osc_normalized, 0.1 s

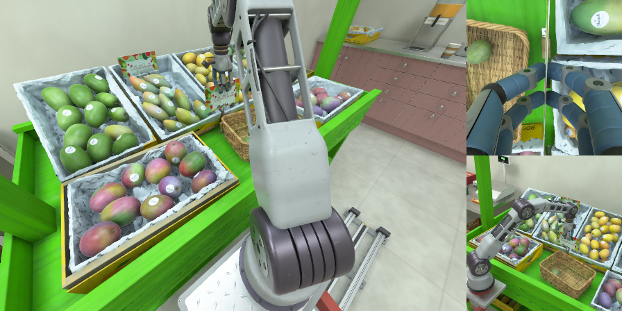R 891 -311 247, 2 -2 -100, 100 -1 2, 0, tips 19 -3 146, 18 8 146, -18 6 145, -18 -5 145. Base. Camera 279 138 572, 54 -45 -71, -64 -77 0

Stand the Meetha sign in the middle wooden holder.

[0.004, -0.005, 0.000, 0.000, 0.000, 0.000, 1.00, 0.000, 0.000, 0.000, 0.000, -0.006, -0.006, 0.000, 0.008, 0.003, 0.000, -0.005, 0.010, 0.000, 0.000, 0.000]
